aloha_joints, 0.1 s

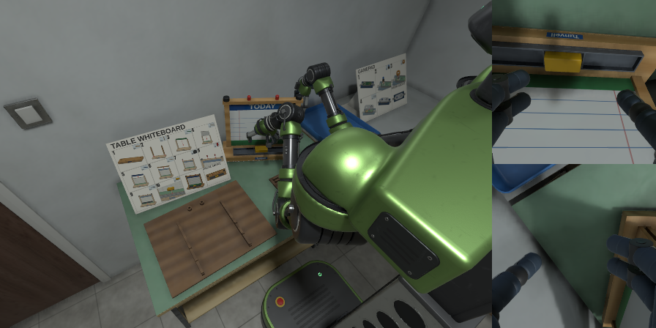R joints 7 36 89 -5 -82 -163, 723 -290 171, 11 10 -99, -92 38 -6, 60, tips 0 -39 145, 12 37 146, -12 38 146. L joints -32 25 104 -47 -102 -97, 611 -5 161, 40 -14 -91, 45 89 6, 80, tips 0 49 146, 12 -48 147, -12 -48 147. Torso joints 539. Base. Camera -45 468 874, 58 -35 -73, -51 -86 1
[-0.565, 0.432, 1.814, -0.821, -1.786, -1.701, 0.63, 0.000, 0.049, 0.146, 0.012, -0.048, 0.147, -0.012, -0.048, 0.147, 0.114, 0.635, 1.556, -0.090, -1.422, -2.848, 0.47, 0.000, -0.039, 0.145, 0.012, 0.037, 0.146, -0.012, 0.038, 0.146, 0.539, 0.000, 0.000, 0.000]

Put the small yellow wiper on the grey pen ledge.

[-0.565, 0.433, 1.812, -0.821, -1.787, -1.701, 0.63, 0.000, 0.049, 0.146, 0.012, -0.048, 0.147, -0.012, -0.048, 0.147, 0.124, 0.636, 1.558, -0.083, -1.424, -2.857, 0.48, 0.000, -0.039, 0.145, 0.012, 0.038, 0.146, -0.012, 0.038, 0.146, 0.539, 0.000, 0.000, 0.000]
